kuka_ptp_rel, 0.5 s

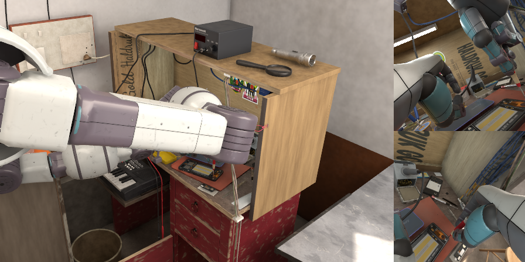R joints 87 18 -97 87 38 -101 127, 743 -18 858, 7 -4 -100, 59 -80 8, 0, tips 22 44 153, 25 70 155, 9 56 79. L joints 25 15 -20 92 -18 -11 43, 793 100 829, 71 -25 -65, -66 5 -75, 0, tips 24 -45 133, 27 -72 135, 9 -54 93. Torso joints 525. Base. Camera -74 -853 1592, 58 66 -47, 76 -65 3

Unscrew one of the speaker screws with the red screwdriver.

R: PTP_REL {A1 2.28, A2 4.41, A3 -3.76, A4 5.96, A5 -3.75, A6 10.57, A7 -10.10}
L: PTP_REL {A1 0.04, A2 0.03, A3 -0.04, A4 0.15, A5 0.01, A6 -0.13, A7 -0.02}
